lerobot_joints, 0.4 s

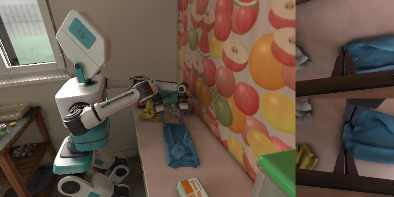R joints 105 -12 -119 71 -77 69 85, 494 74 25, 20 -10 -97, -12 -99 8, 4. L joints 84 1 -83 36 85 -89 -153, 605 58 25, -5 -7 -100, -12 -99 7, 4. Torso joints 219. Base. Camera 279 -899 701, 10 90 -43, 99 -15 -8
{"right_j1.pos": 104.9, "right_j2.pos": -11.9, "right_j3.pos": -119.3, "right_j4.pos": 70.7, "right_j5.pos": -77.4, "right_j6.pos": 68.8, "right_j7.pos": 84.6, "right_grip.pos": 3, "left_j1.pos": 83.6, "left_j2.pos": 1.1, "left_j3.pos": -82.6, "left_j4.pos": 35.5, "left_j5.pos": 85.3, "left_j6.pos": -89.3, "left_j7.pos": -152.9, "left_grip.pos": 3, "t1.pos": 218.9, "forward.pos": 0.0, "left.pos": 0.0, "turn_left.pos": 0.0}

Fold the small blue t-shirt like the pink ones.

{"right_j1.pos": 109.7, "right_j2.pos": -11.6, "right_j3.pos": -117.7, "right_j4.pos": 72.3, "right_j5.pos": -75.4, "right_j6.pos": 74.5, "right_j7.pos": 83.9, "right_grip.pos": 0, "left_j1.pos": 85.5, "left_j2.pos": 3.7, "left_j3.pos": -79.2, "left_j4.pos": 40.9, "left_j5.pos": 86.8, "left_j6.pos": -90.5, "left_j7.pos": -150.7, "left_grip.pos": 5, "t1.pos": 219.2, "forward.pos": 0.0, "left.pos": 0.0, "turn_left.pos": 0.0}
